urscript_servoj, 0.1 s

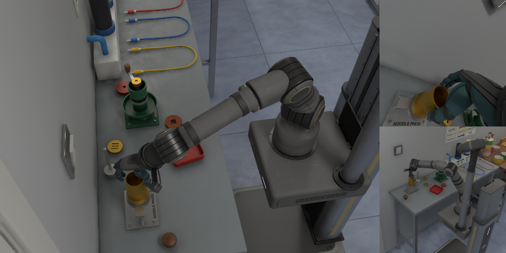R joints -47 26 -27 82 -22 54 64, 556 158 156, 0 0 -100, 87 -49 0, 58, tips 10 3 104, 18 73 106, 4 75 106. Torso joints 465. Base. Camera 495 753 1118, -9 -61 -79, -99 16 -1
servoj([-0.8166, 0.4467, -0.4748, 1.4249, -0.3846, 0.9434, 1.1087])
rq_move(71)
set_thumb([0.010, 0.003, 0.104])
set_index([0.018, 0.073, 0.106])
set_middle([0.004, 0.075, 0.106])
set_torso([0.465])
set_base([0.000, 0.000, 0.0000])

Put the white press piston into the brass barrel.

rq_move(77)
set_thumb([0.012, 0.005, 0.104])
set_index([0.018, 0.074, 0.105])
set_middle([0.003, 0.074, 0.106])
set_base([0.000, 0.000, 0.0003])
